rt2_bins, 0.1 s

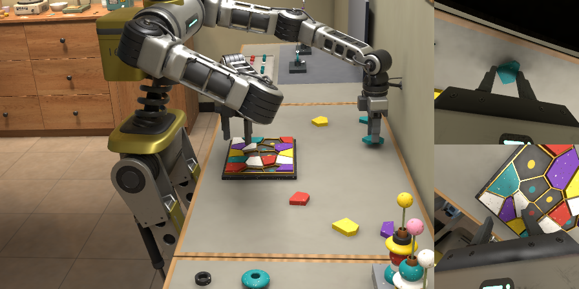R 209 18 52, 0 0 -100, 92 -40 0, 61. L 580 109 33, 0 0 -100, 17 -99 0, 43. Base. Camera 504 -1385 661, -22 89 -40, 97 22 -7

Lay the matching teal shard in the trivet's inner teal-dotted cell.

0 134 121 133 128 128 142 113 120 126 135 128 128 146 175 128 128 128
